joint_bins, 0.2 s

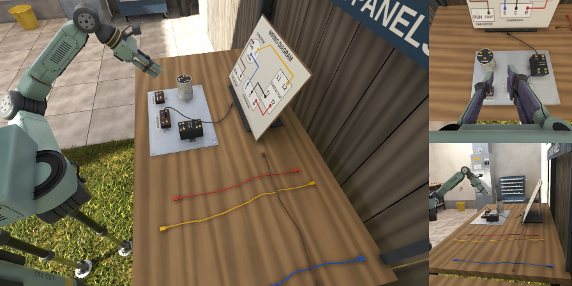R joints -109 93 54 102 69 86 12, 584 358 1053, 63 -13 -77, -22 -98 -1, 28. Torso joints 572. Base. Camera 494 -393 1522, 25 57 -79, 91 -41 -1

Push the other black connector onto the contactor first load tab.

135 130 132 137 143 122 144 59 128 128 128 128
